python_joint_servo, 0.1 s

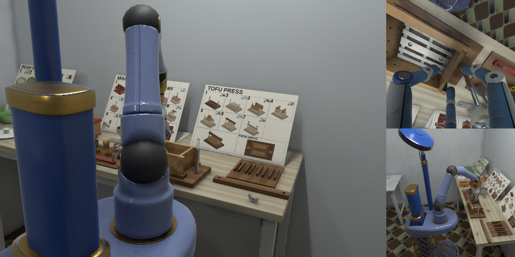R joints -44 23 -12 102 8 55 -65, 425 266 960, -1 3 -100, -8 100 3, 50, tips 0 -34 146, 28 16 146, -28 17 146. Torso joints 511. Base. Camera -472 -459 1363, 81 50 -29, 54 -84 4
arm.servo_j([-0.776, 0.403, -0.203, 1.787, 0.132, 0.955, -1.138])
arm.gripper.move(0.050)
arm.move_thumb(0.000, -0.034, 0.146)
arm.move_index(0.028, 0.016, 0.146)
arm.move_middle(-0.028, 0.017, 0.146)
torso.move(0.511)
base.move(0.000, 0.000, 0.000)

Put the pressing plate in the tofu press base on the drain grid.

arm.servo_j([-0.765, 0.356, -0.253, 1.741, 0.121, 1.031, -1.009])
arm.gripper.move(0.060)
arm.move_thumb(0.000, -0.038, 0.146)
arm.move_index(0.033, 0.019, 0.146)
arm.move_middle(-0.033, 0.019, 0.146)
